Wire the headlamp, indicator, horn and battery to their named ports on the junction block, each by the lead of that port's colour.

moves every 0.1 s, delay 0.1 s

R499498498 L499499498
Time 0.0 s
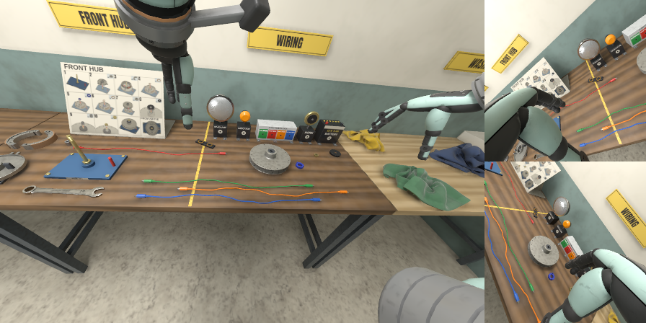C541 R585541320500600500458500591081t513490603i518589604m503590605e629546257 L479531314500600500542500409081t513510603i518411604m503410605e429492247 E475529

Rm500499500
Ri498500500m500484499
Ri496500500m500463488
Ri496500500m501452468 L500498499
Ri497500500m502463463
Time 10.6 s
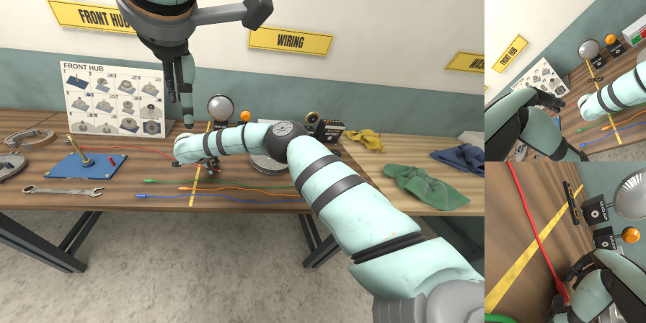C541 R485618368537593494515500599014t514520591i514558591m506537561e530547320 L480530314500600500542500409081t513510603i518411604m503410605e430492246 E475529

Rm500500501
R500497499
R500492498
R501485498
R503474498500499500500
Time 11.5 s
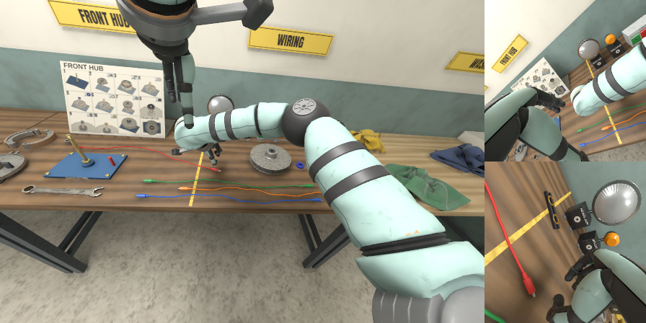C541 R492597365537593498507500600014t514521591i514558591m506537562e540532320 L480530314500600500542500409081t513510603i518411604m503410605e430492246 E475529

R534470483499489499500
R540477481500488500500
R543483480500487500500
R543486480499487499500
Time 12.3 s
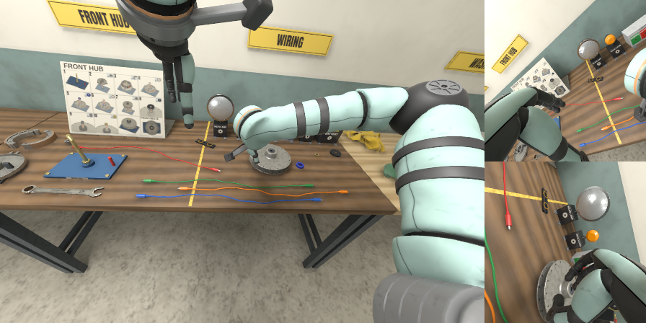C541 R521585352536593510474499597014t514521591i514558591m506537562e582522313 L479530314500600500542500409081t513510603i518411604m503410605e429492247 E475529

R503498497
hold
hold
hold
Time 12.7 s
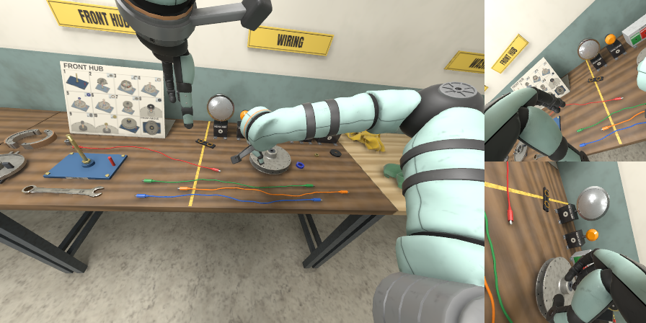C541 R522585352536593510474500597014t514521591i514558591m506537562e584522312 L479530314500600500542500409081t513510603i518411604m503410605e430492246 E475529

hold
R500499499
R499499500
hold
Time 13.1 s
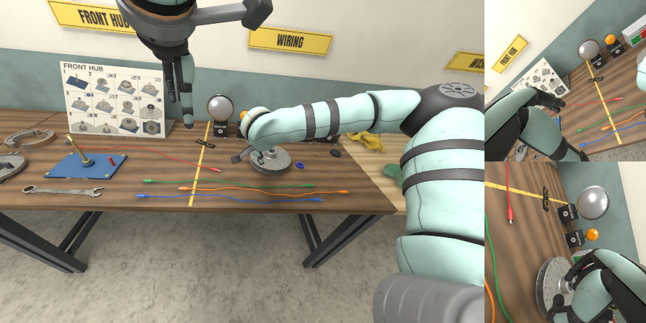C541 R522585352536593510474500597014t514521591i514558591m506537562e583522313 L479530314500600500542500409081t513510603i518411604m503410605e429492246 E475529

hold
hold
E502500
E519502
E548504
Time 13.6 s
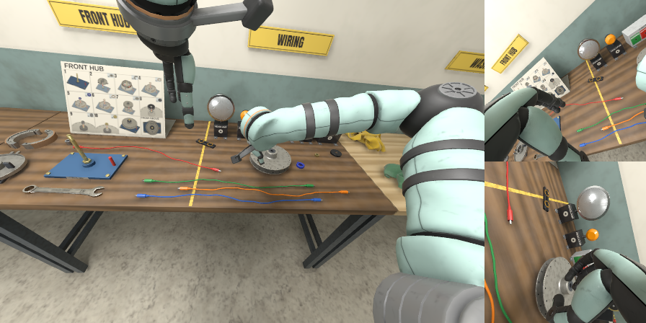C541 R525585351537593509476500597014t514521591i514558591m506537562e585522311 L481530314500600500540500408081t513510603i518411604m503410605e430492248 E476529

E576507
E588508
E578507
E550504
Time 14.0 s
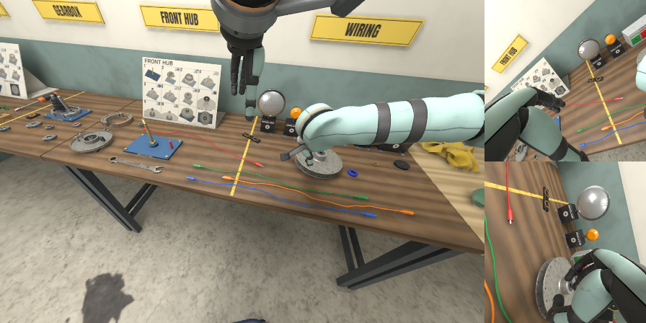C544 R564584337538593497509500600014t514521591i514558591m506537562e608521279 L510529316500600500508500400081t513510603i518411604m503410605e440491270 E495531

hold
hold
hold
hold
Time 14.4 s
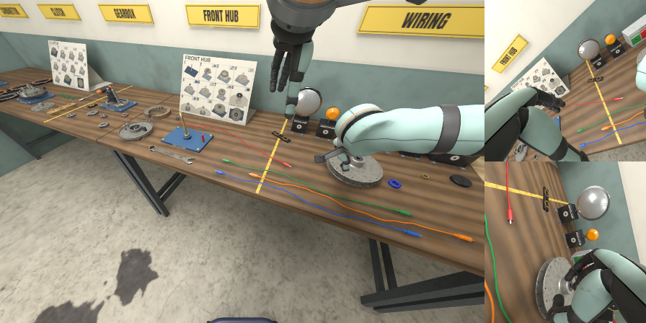C545 R572584332537593494517500599014t514521591i514558591m506537562e612521270 L518529315500600500500500400081t513510603i518411604m503410605e444491275 E500531

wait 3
Li499500500m500507500
Li497500500m500525495
Li496500500m501545478
Li496500500m502544461
Lm501528463
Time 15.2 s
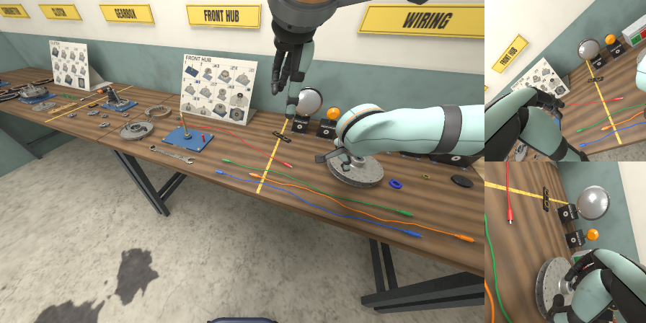C545 R572584332537593494517500599014t514521591i514558591m506537562e612521270 L518529315500600500500500400070t513510603i515411604m505446594e444491275 E500531

Lm501510478
Lm501502494
Lm500500497
Lm500500498
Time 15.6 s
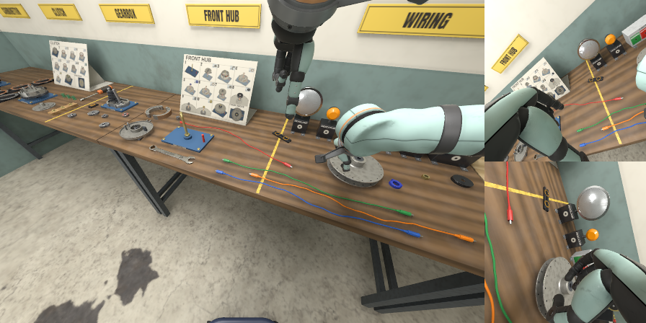C545 R572584332537593494517500599014t514521591i514558591m506537562e612521270 L518529315500600500500500400060t513511603i513412604m505463564e444491275 E500531

L499500498499500498500
L501503498496499494500e495504505
L504506498492499488500e492506507
L507508496488497482500e487510510
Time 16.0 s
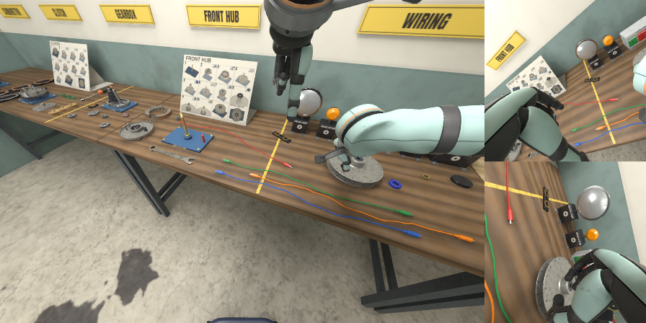C544 R572584332537593494517500599014t514521591i514558591m506537562e611521271 L519531315509599493500493400060t513511603i513412604m505463563e442493277 E500531

L509509494484495477500e483514512
L511506494479493471500e478517513
L513501493473489465500e473521514
L512492494467484460500e470524514
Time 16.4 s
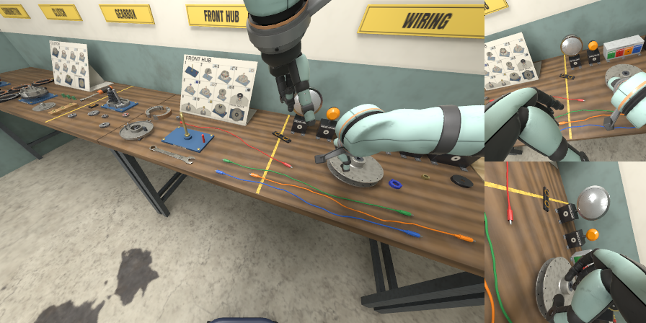C545 R572584332537593494517500599014t514521591i514558591m506537562e612521270 L527533311558573465502455411060t513511603i513412604m505463563e433499281 E500531

L509481498461479456500e466528513
L502471507455475453500e464531511
L491463521449471451500e462533507
L476459537443467450500e460535503
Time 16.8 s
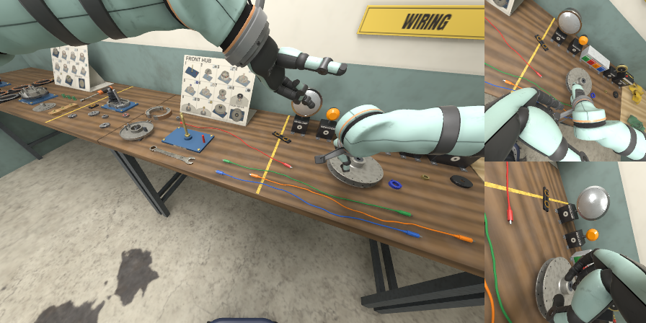C545 R573584332537593494517500599014t514521591i514558591m506537562e612521270 L529520315595501470485414451060t513511603i513412604m505463563e417511285 E500531

L458463552438465449500e461536500
L440474563436465448500e460535494
L423492570435464448500
L410513570436463449500
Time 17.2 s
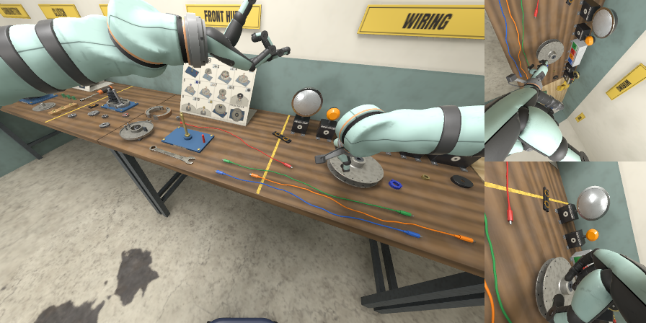C545 R573584332537593494517500599014t514521591i514558591m506537562e612521270 L504508345562442553428432511060t513511603i513412604m505463563e400525282 E500531

L402534562439462450500
L398551547444462452500
L401563529449462455500
L408568512455462460500
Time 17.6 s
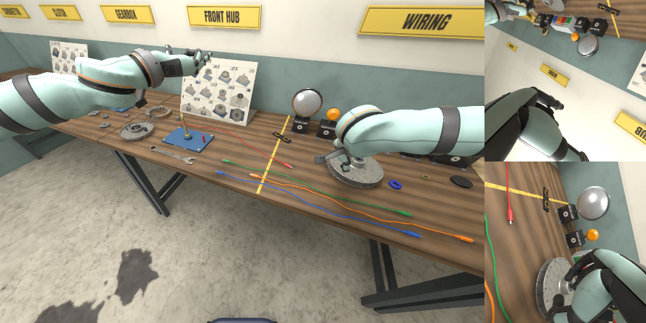C545 R573584332537593494517500599014t514521591i514558591m506537562e612521270 L458531369487497599401503487060t513511603i513412604m505463563e386536273 E500531

L418568497461463465500
L430562485467465471500
L442554477472468477500
L455544475477472482500
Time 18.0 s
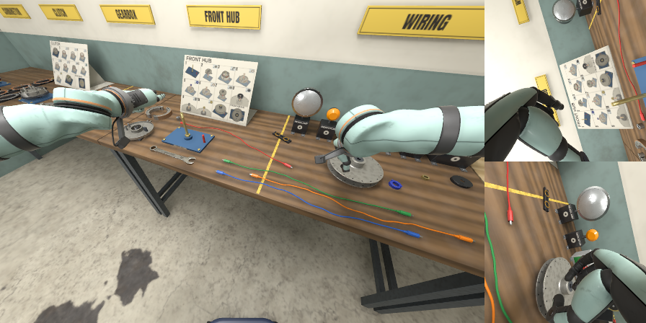C544 R573584332537593494517500599014t514521591i514558591m506537562e612521270 L425561363454557568429523433060t513511603i513412604m505463563e378539264 E500531

L466533476482478487500e495504492
L476523480487484491500e496505494
L486513487493490495500
L494504494497495498500
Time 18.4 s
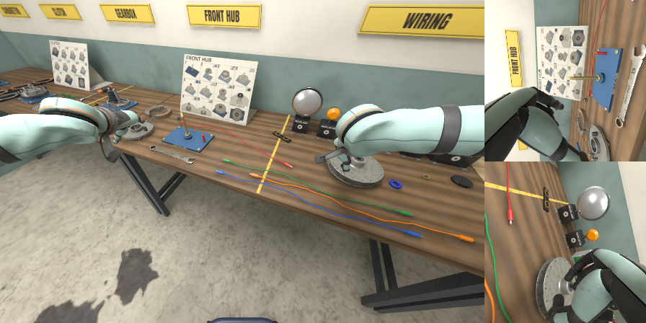C545 R573584332537593494517500599014t514521591i514558591m506537562e612521270 L414572354450576543452517414060t513511603i513412604m505463563e376540259 E500531

hold
hold
hold
hold
hold
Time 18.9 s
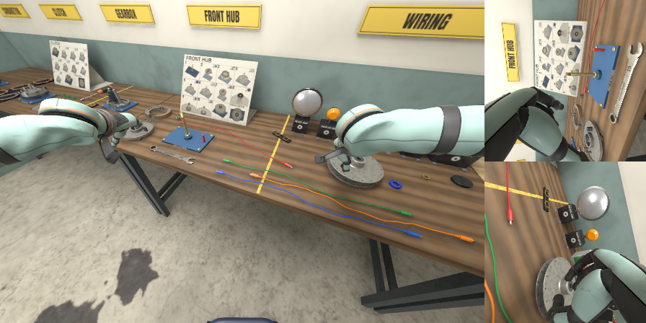C545 R573584332537593494517500599014t514521591i514558591m506537562e612521270 L413573354450576541453516413060t513511603i513412604m505463563e376540259 E500531

L501496498
hold
hold
hold
B500500495
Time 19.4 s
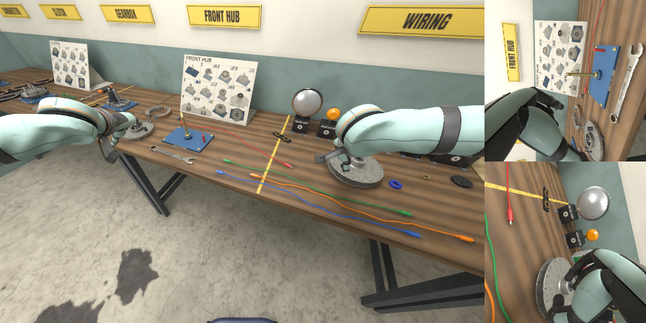C545 R573584332537593494517500599014t514521591i514558591m506537562e612521270 L413572354450576541453516413060t513511603i513412604m505463563e376539259 E500531

B500499483
B500499467
B500499452
B500498442
